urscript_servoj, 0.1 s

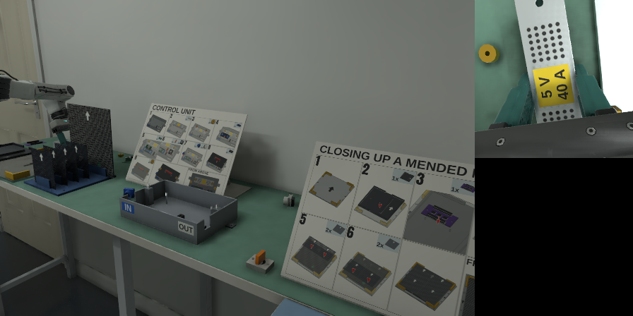R joints 55 80 -97 77 -122 90 112, 859 -228 40, 2 -43 -90, -100 -5 0, 50. Torso joints 446. Base. Camera -19 -1705 452, 80 53 -29, 55 -83 1
servoj([0.9663, 1.3898, -1.6916, 1.3467, -2.1365, 1.5741, 1.9541])
rq_move(120)
set_torso([0.446])
set_base([0.000, 0.000, 0.0000])

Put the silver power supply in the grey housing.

servoj([0.9797, 1.4474, -1.6561, 1.3838, -2.0891, 1.6264, 1.9452])
rq_move(147)
set_base([0.000, 0.000, 0.0001])
